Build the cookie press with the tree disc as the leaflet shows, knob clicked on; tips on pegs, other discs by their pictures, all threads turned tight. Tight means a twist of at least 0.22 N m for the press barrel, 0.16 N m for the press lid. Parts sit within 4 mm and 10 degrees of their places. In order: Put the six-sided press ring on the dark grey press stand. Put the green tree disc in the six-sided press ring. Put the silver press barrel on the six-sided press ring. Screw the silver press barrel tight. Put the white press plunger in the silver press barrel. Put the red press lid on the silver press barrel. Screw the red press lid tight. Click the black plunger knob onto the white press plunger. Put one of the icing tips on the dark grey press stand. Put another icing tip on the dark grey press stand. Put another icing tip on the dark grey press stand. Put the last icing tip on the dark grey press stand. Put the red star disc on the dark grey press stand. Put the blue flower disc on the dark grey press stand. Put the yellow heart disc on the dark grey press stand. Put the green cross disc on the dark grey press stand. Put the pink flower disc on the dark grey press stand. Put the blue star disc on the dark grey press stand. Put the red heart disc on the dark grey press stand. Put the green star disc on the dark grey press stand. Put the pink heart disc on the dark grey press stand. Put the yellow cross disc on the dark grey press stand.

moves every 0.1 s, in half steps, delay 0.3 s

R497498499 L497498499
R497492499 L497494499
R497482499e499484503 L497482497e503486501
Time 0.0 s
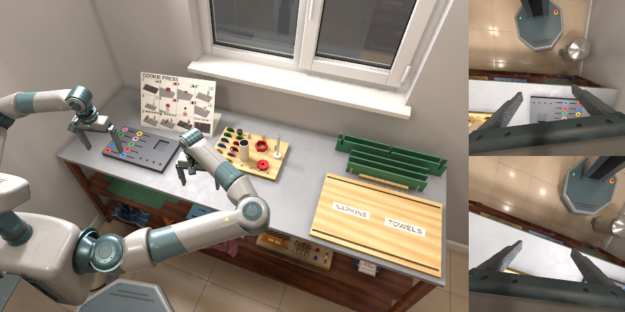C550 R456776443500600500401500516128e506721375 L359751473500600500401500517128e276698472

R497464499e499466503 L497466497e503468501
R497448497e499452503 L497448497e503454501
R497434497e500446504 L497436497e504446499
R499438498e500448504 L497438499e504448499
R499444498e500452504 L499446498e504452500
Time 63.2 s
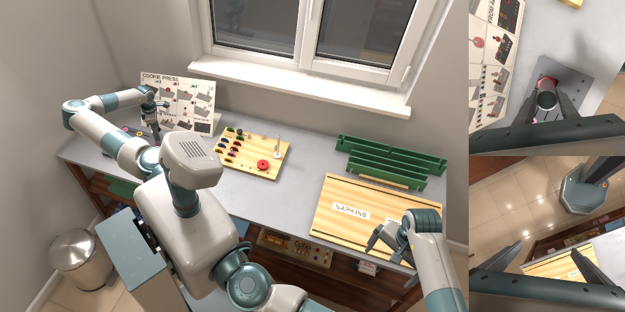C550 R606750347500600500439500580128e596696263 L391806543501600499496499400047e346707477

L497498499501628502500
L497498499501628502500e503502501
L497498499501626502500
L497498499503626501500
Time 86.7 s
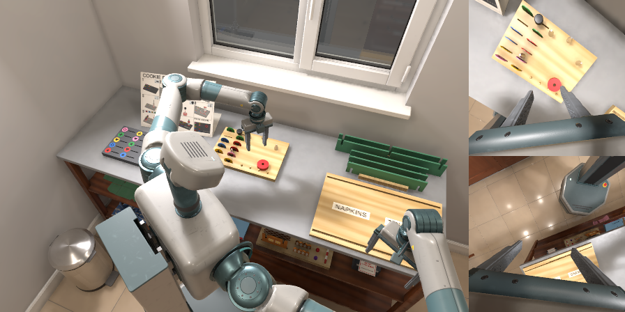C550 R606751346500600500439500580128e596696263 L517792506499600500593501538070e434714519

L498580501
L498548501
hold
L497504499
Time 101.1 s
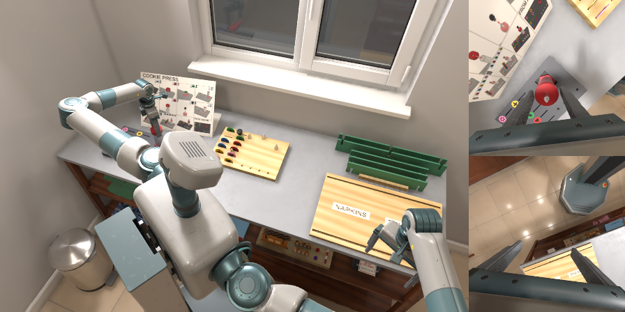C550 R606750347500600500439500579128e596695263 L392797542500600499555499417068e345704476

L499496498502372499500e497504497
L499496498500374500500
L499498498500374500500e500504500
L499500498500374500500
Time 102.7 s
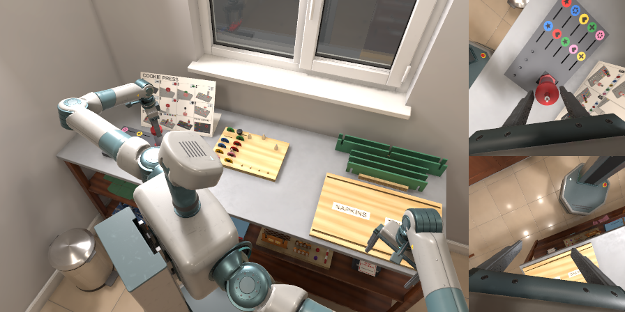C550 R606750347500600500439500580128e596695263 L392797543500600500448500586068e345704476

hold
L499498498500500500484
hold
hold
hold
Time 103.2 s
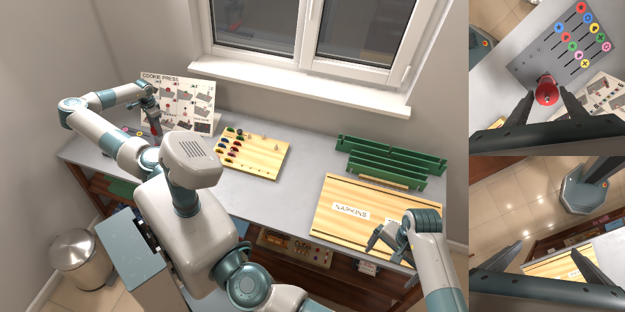C550 R606750347500600500439500580128e596695263 L392797542500600500440500580068e345704476

L499498498500524500493
L499498498500566500504e500504500
L501498497500602500500
L501498497500620500500
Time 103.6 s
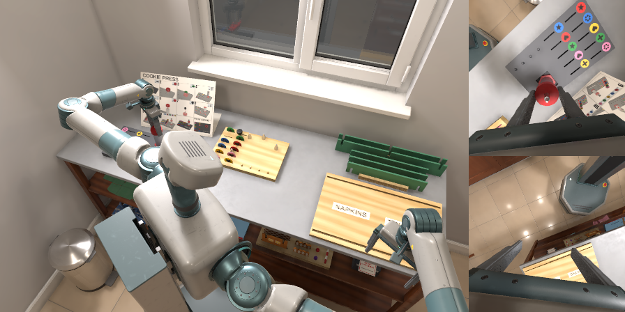C550 R606750347500600500439500580128e596695263 L392797543500600500440500580057e345704476

L501498497500624500500e501502502
L499498498500626500500
L499498498500626500500
L499498498500626500500e501504502
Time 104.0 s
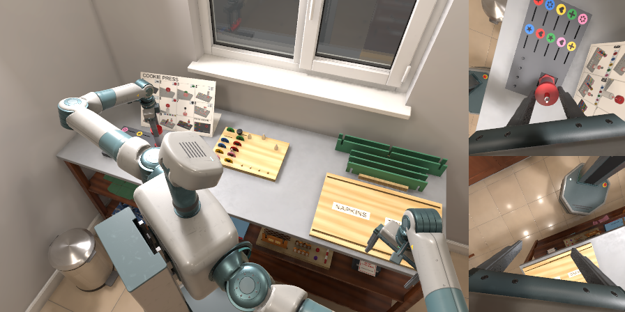C550 R606750347500600500439500580128e596696263 L392798543500600500496500600057e345704476

L499498498500626500500
L499498498500626500500
L499498498500626500500e500498500
L501498497500626500500
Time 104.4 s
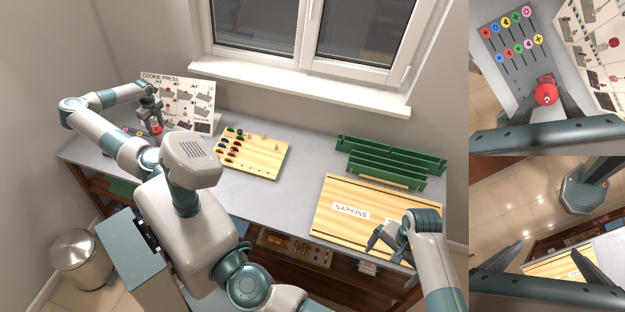C550 R606750347500600500439500579128e596695263 L392798543500600500574500567057e345705476

L501498497500626500500e501506502
L499498498499626498500
L499498498499626498500
L499498498499628498500e500498500
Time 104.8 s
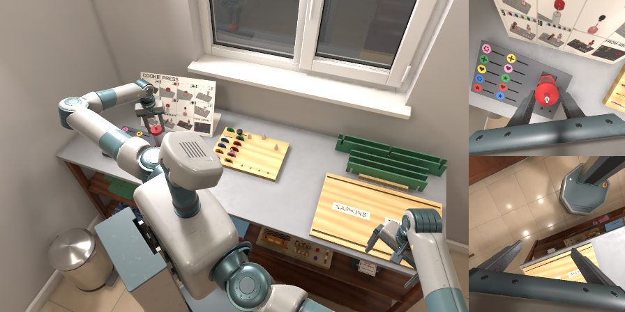C550 R606750347500600500439500580128e596696263 L392798542499600500600501505057e345704476

L501496497500628500500
L501496497500626500500e501506502
L501496497499626498500
L499496498499626498500
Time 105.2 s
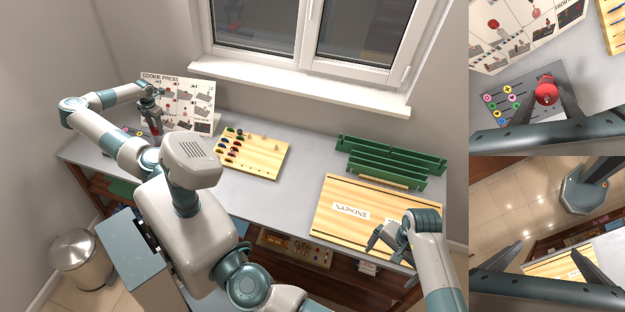C550 R606750347500600500439500580128e596695263 L391798543500600500574500433057e345704476

L499498496499626498500e501502502
L500496496500626500500
L500496496500626500500
L499496498500626500500e501504502
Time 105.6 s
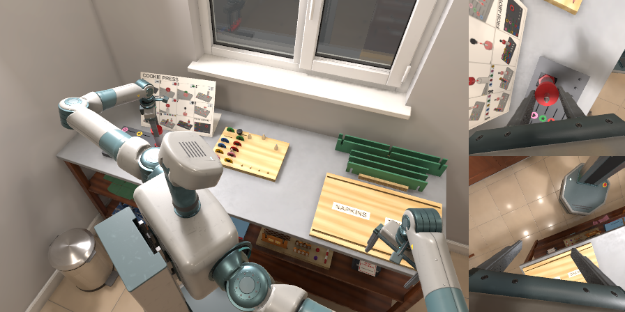C550 R606750347500600500439500580128e596696263 L391798543500600500506500400057e345704476

L499496498499626498500
L499496498500626500500
L501498497500628500500e500498500
L501498497500628500500
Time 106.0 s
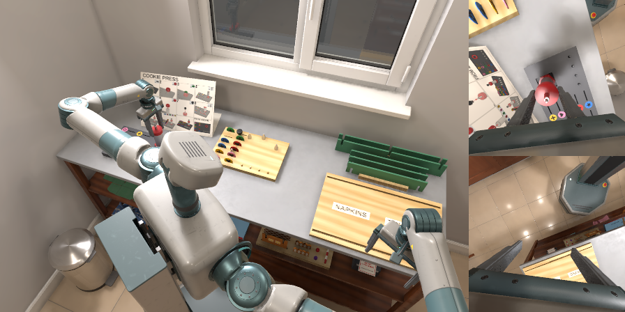C550 R606750347500600500439500579128e596695263 L392798543500600500427500432057e345705476

L501496497500626500500e501504502
L499496498500626500500
L499496498500602500500
L499496496500562500500
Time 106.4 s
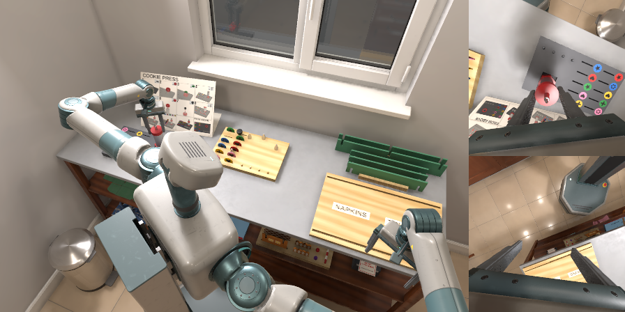C550 R606750347500600500439500580128e596696263 L392798543500600500400500494057e345704476

hold
hold
hold
L499496498
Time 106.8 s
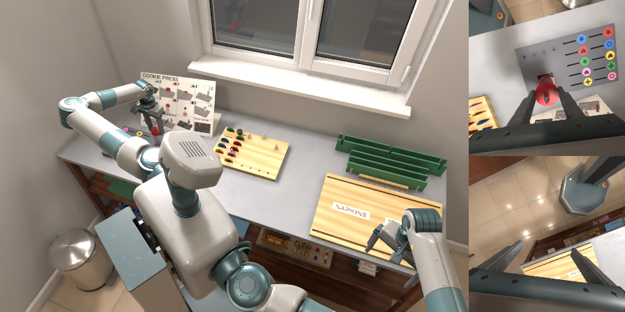C550 R606750347500600500439500580128e596695263 L392798543500600500412500547057e345704476

L499496498500500500510
hold
hold
hold
L499498498500478500500e500504500
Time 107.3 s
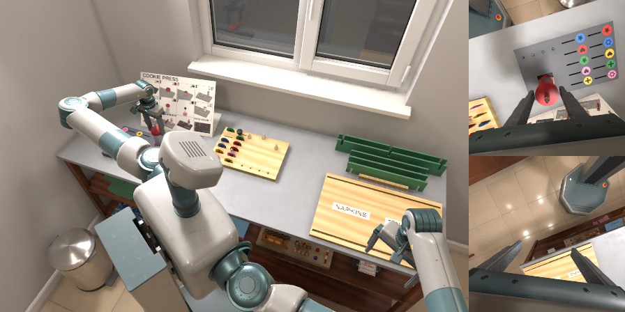C550 R606750347500600500439500580128e596695263 L392798543500600500412500548067e345704476

L499498498500440500500
L499498498500408500500e501506502
L499498498500390500500
L501498497500386500500
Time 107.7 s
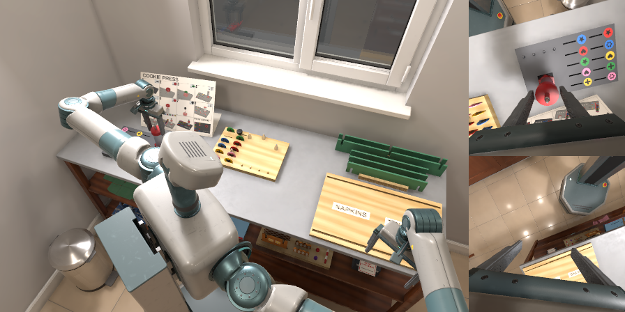C550 R606750347500600500439500580128e596696263 L392798543500600500406500535067e345704476

L499498498500384500500e501504502
L499498498500384500500
L499498498502384499500
L499498496502384499500e500498500
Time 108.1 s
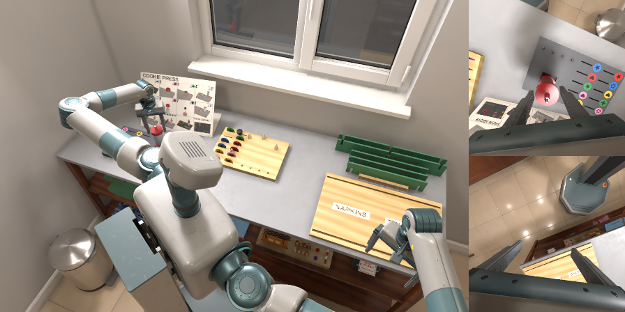C550 R606750347500600500439500580128e596695263 L392798543499600500405499468067e345704477

L499498496500384500500
L499496498500384500500e501504502
L499496498500384500500
L501498497500406500500
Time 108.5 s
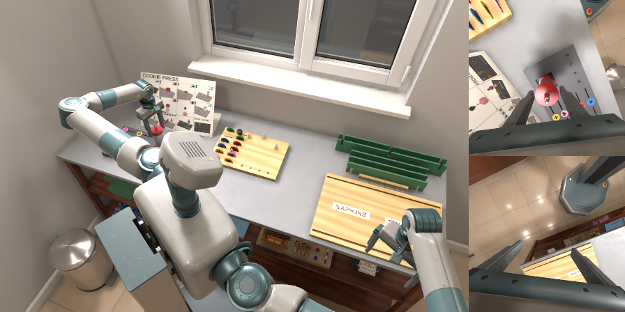C550 R606750347500600500439500580128e596695263 L392798542500600500442500418067e345704476

L499498498500444500500
hold
L499498498
hold
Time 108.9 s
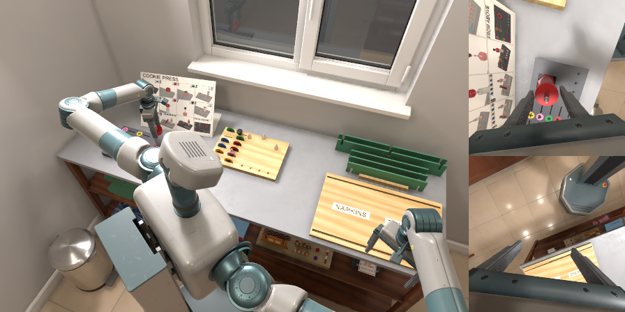C550 R606750347500600500439500580128e596695263 L392798542500600499503499400067e345704476

L499498498502500499484
hold
hold
L499498498500500500500
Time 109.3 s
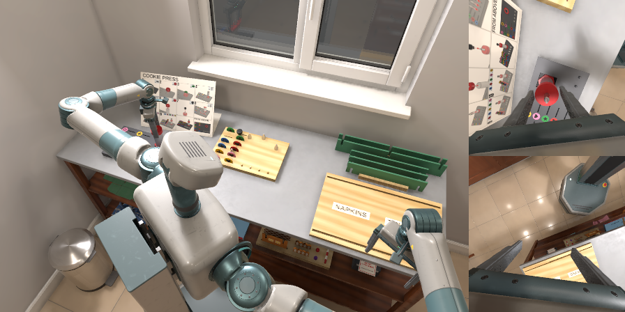C550 R606750347500600500439500580128e596695263 L392798542500600500508500400063e345704477

L499498498500508500494
L499498498500542500500e501508502
L499498498500582500500
L499498498500608500500
L499498498500618500500e500498500
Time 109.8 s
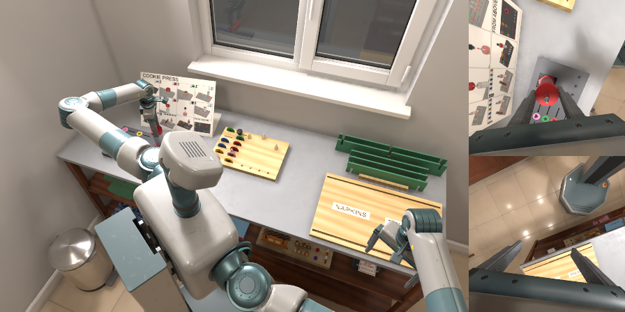C550 R606750347500600500439500580128e596695263 L392798543500600500505500400057e345704476

L499498498500620500500
L499498498500622500500e501506502
L499498498500622500500
L499498498500618500500
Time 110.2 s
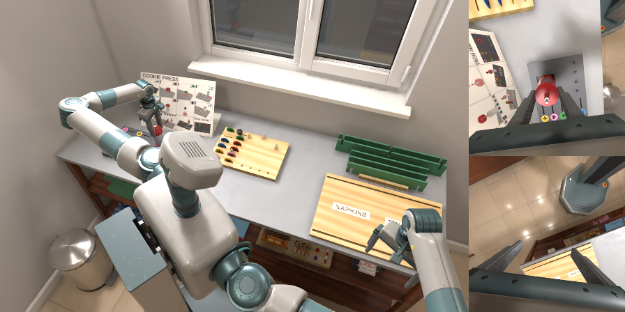C550 R606750347500600500439500580128e596696263 L392798542500600500444500417057e345704476

L499498498500596500500
L501498497500570500504e501504502
L501498497500542500500
L499498498500526500500
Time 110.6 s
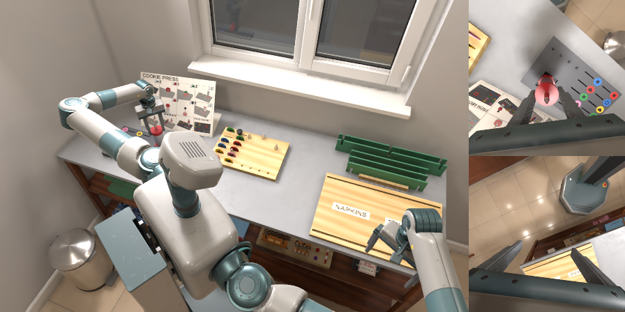C550 R606750347500600500439500580128e596695263 L391798543500600500406500466058e345704476

L499498498
hold
hold
L499498498500504500514
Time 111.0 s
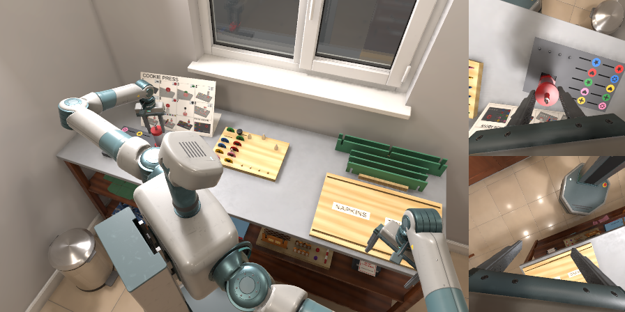C550 R606750347500600500439500579128e596695263 L392798543500600500400500498058e345705476

hold
hold
hold
hold
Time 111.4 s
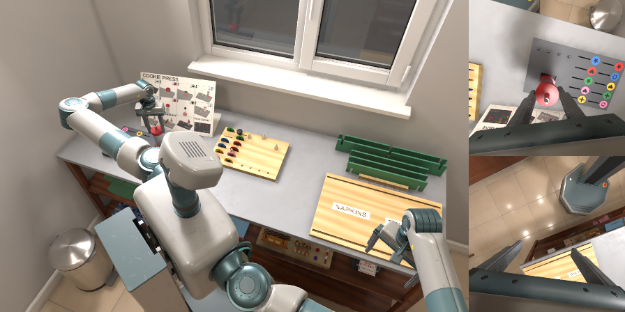C550 R606750347500600500439500580128e596695263 L392798543500600500400500499072e345705476

hold
L499470498
L499440498
L503406497
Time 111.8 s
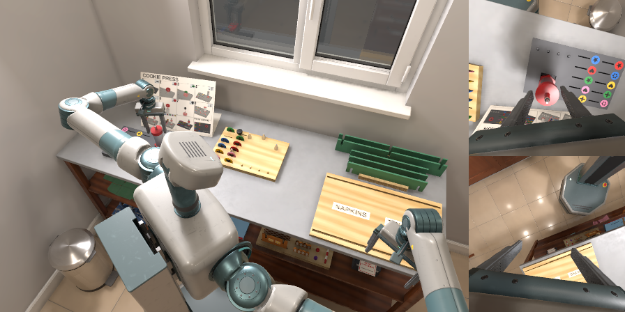C550 R606750347500600500439500580128e596695263 L392798543500600500400500501072e345705476

L510392498500500500497e495496493
L543412505500496500500
L579446510500494500500
L607488517500492500500
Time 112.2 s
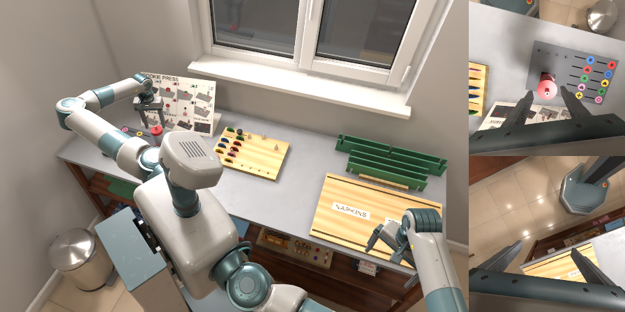C550 R606750347500600500439500580128e596695263 L392787543500600500400500501072e344703475

L619514519500490500494
L620530518500488500500
L622532517499488498497
L622532517499490498500
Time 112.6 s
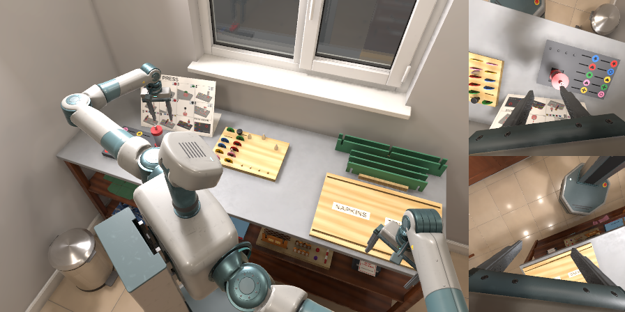C550 R606750347500600500439500580128e596695263 L406779545500600500400500497064e348703480

L622532517501490497497
L620532518502490499500
L620532518502488499497
L620532518502488499500
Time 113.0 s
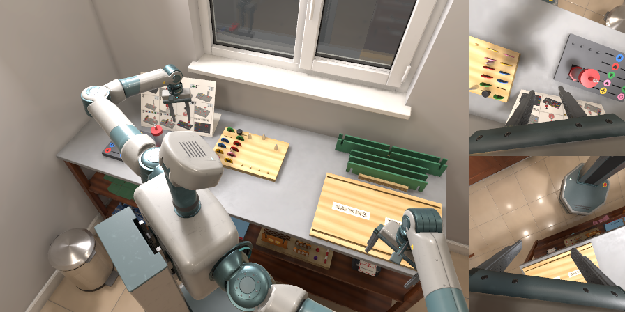C550 R606750347500600500439500579128e596695263 L430786549500600500401500489058e365706496

L622532517502488499500
L622532517502490499500e608520553
L620532518502490499495e613514549
L621532520502490499500e615514542
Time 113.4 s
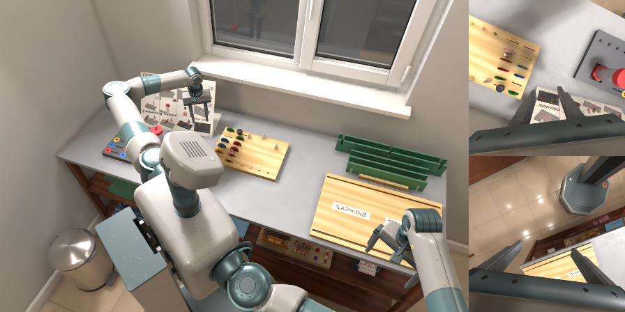C550 R606750347500600500439500579128e596695263 L452792553500600500402500482055e382710507

L621532520502490499497e619520536
L620532518501490497500
L616536518501490497500
L597550514502490499500
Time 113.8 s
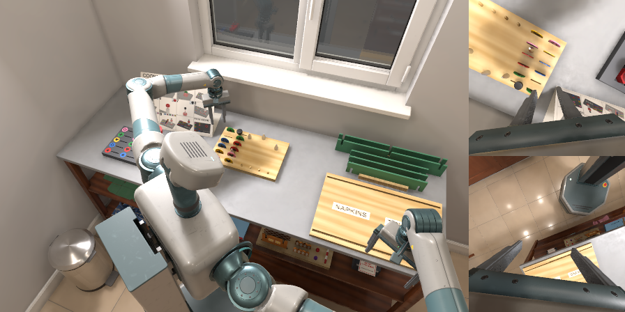C550 R606750347500600500439500580128e596696263 L474799557499600500403499475047e402713515

L573560511
L543564505502496499500
L518558502
L504538499
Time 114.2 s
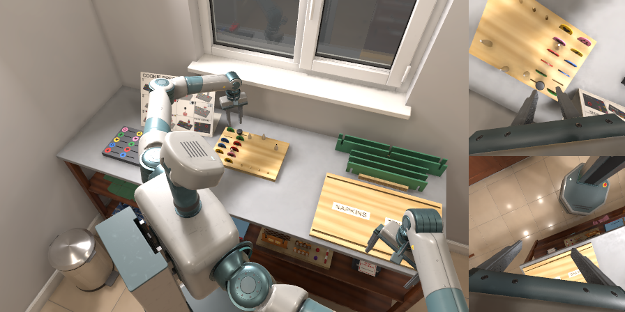C550 R606750347500600500439500580128e596695263 L491806559500600500405500470047e417717518

L499518498
hold
hold
hold
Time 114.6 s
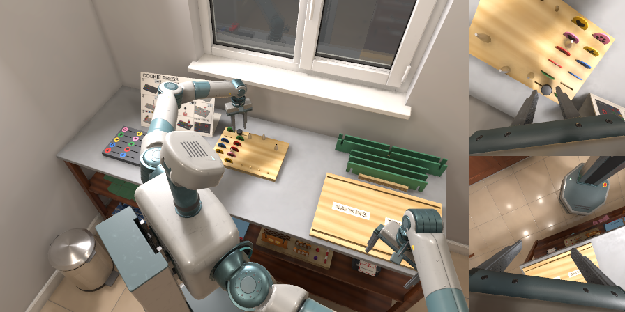C550 R606750347500600500439500580128e596695263 L495815560500600500405500469047e425722518

hold
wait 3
L500512500
L500528500500498500500
L500538500
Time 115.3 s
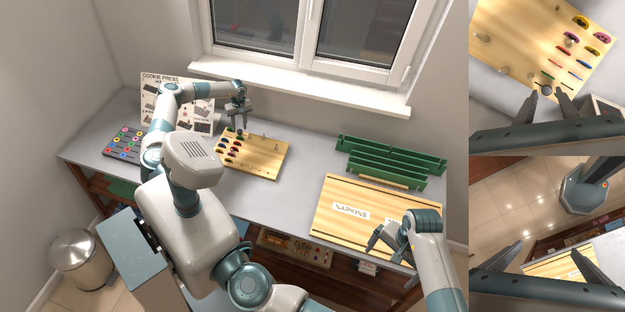C550 R606750347500600500439500580128e596695263 L495816560500600500405500469047e424722518

L497536499
L497522499
L497508499500500500500
hold
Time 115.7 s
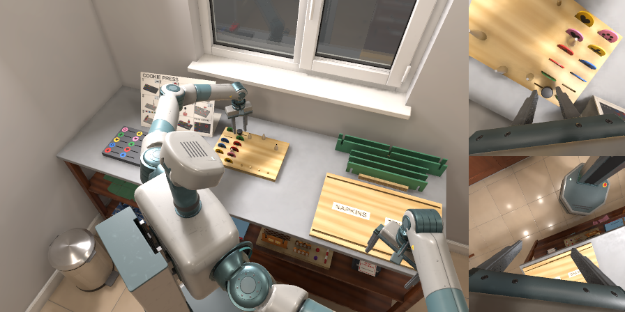C550 R606750347500600500439500580128e596695263 L495820560500600500405500469047e426724518

hold
hold
L499498498500500500460
L499498498500500500460
L499498498500500500469
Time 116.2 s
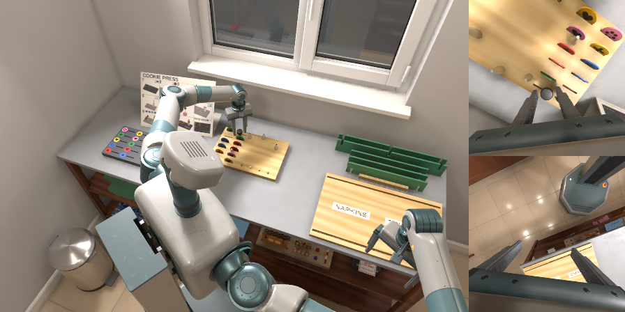C550 R606750346500600500439500579128e596695263 L495823560500600500405500468047e427726517

hold
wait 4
L495470498
L486440497500498500500
L459418494500494500500
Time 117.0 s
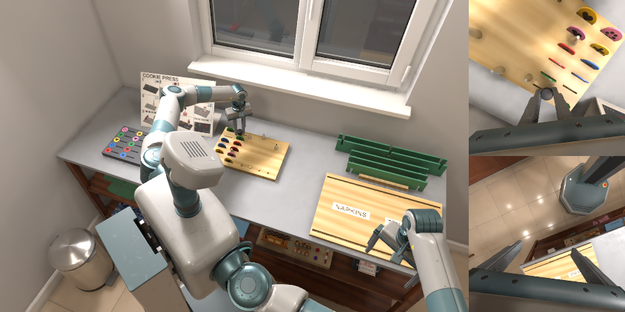C550 R606750347500600500439500580128e596695263 L495823560500600500405500469030e427726517

L429414489500492500500
L402424484500488500500
L386436482497486499500
L379444480497486499500
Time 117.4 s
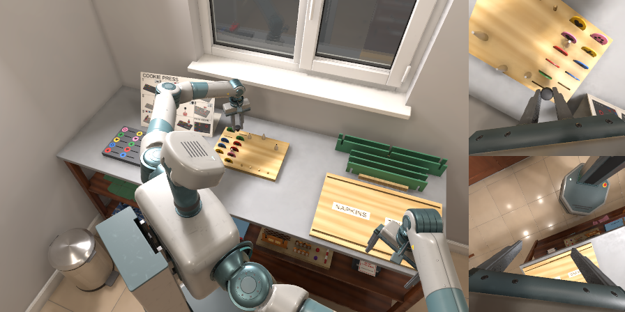C550 R606751347500600500439500579128e596695263 L491813560500600501406500467030e422722518

L377446481498486501500
L377446481498486501500
L376448479498486501500
L378448478498486501500
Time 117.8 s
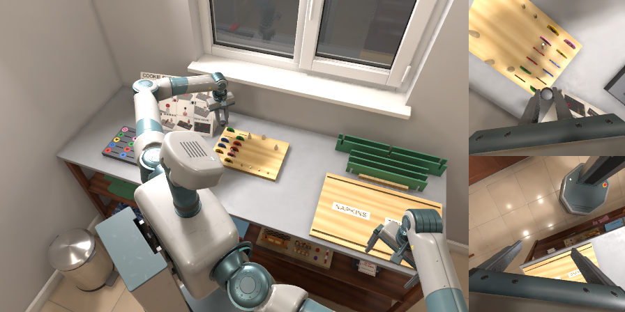C550 R606750347500600500439500580128e596695263 L469800556501600501409501458030e396714513

L379446480500484500500
L379446480498484501500
L379446480498486501500
L379446480498486501500
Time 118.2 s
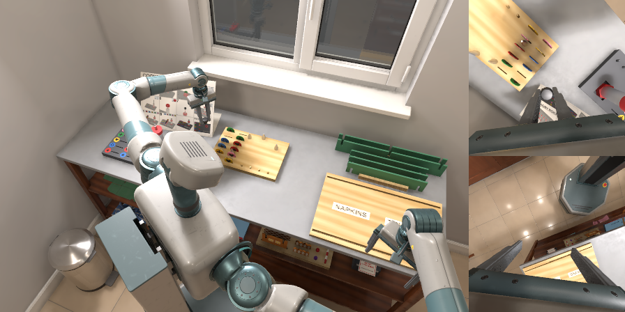C550 R606750347500600500439500580128e596695263 L447791553501600501413501450030e377709505

L379446480501486502500e418488437
L378446478500484500500e423494433
L378448478500486500500
L378448478498486501500
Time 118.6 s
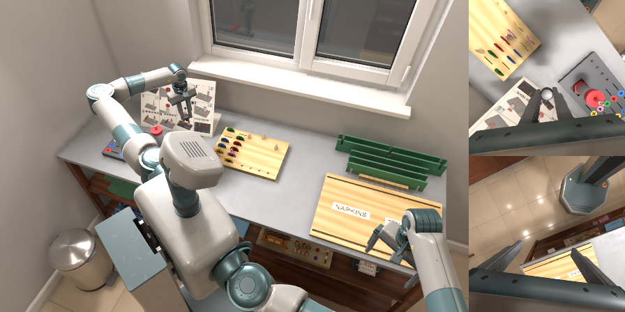C550 R606750347500600500439500580128e596695263 L428783550501600500417501444030e365706497

L379452480499486503500
L388470483501486502500e453496443
L404496483500488500500
L436526488500492500500
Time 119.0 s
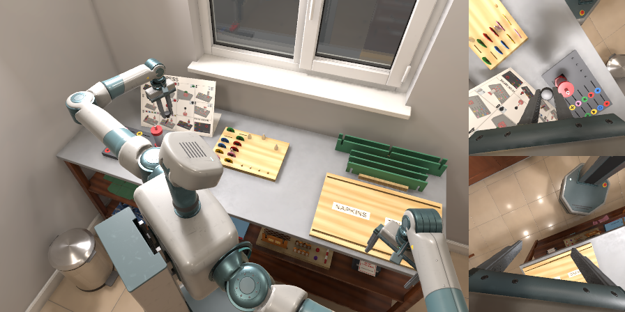C550 R606750347500600500439500580128e596696263 L406774547501600500423501436030e351704484

L465544492
L488536496
hold
L499502498
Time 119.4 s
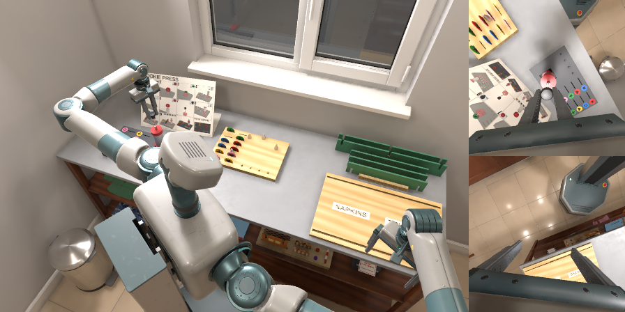C550 R606750346500600500439500580128e596695263 L391774544501600500427501431030e344703474

hold
hold
hold
hold
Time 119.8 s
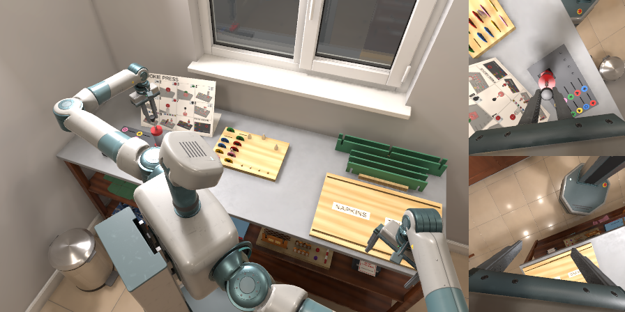C550 R606750347500600500439500579128e596695263 L390778544500600500427500431030e343703473

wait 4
L506508493
L510518488
L508524488
L505522492
L500518496
